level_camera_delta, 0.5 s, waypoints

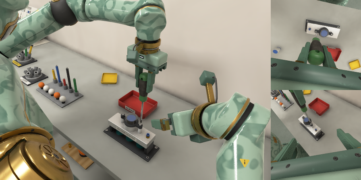R 123 344 371, -24 66 71, 95 0 31, 110. L 43 331 502, 1 100 0, -76 0 65, 32. Base. Camera 614, 3 57 82, 100 -5 0

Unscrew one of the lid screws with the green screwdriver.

R500500500500500500501 L499511499500496500469 B500500500
